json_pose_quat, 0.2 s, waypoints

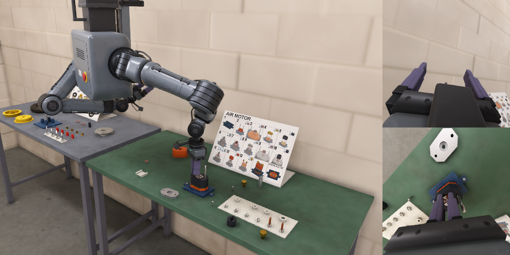R 293 -318 954, 0 0 -100, 14 99 0, 12. L 328 233 1246, 86 0 51, 0 -100 0, 94. Base. Camera -401 -1396 1640, 49 80 -35, 85 -52 2
{"right": {"position": [0.293, -0.318, 0.954], "rotation": [0.002, 0.071, 0.997, 0.002], "gripper": 0.012}, "left": {"position": [0.328, 0.233, 1.246], "rotation": [0.002, -0.494, 0.000, -0.870], "gripper": 0.094}, "base": [0.000, 0.000, 0.000]}

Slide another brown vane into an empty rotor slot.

{"right": {"position": [0.297, -0.330, 0.999], "rotation": [0.002, 0.062, 0.998, 0.002], "gripper": 0.016}, "left": {"rotation": [0.002, -0.494, 0.000, -0.869]}}
